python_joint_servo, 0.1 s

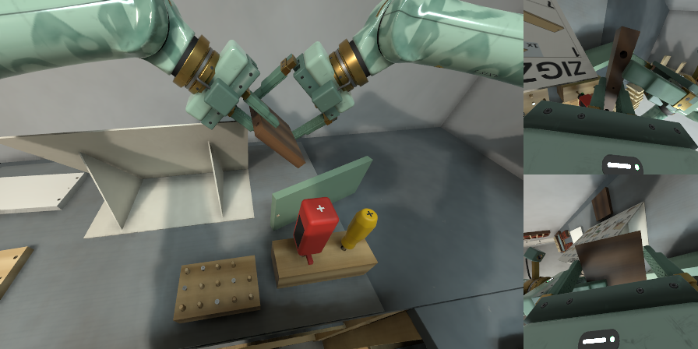R joints 126 52 -95 111 131 -59 80, 536 -100 267, 28 68 -68, -1 -71 -71, 110. L joints 125 25 -92 98 142 -60 83, 494 -66 274, -1 -71 -70, -1 -70 71, 18. Torso joints 211. Base. Head -9 45. Camera 205 -13 446, 70 -11 -71, -16 -99 0
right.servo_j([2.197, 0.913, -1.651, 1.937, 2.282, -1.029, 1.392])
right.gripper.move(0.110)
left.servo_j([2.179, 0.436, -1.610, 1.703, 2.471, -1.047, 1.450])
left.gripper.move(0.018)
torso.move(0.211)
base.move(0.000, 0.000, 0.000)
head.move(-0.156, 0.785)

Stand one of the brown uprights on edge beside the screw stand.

right.servo_j([2.225, 0.957, -1.630, 1.941, 2.345, -1.088, 1.384])
left.servo_j([2.184, 0.435, -1.616, 1.702, 2.471, -1.052, 1.460])
left.gripper.move(0.000)
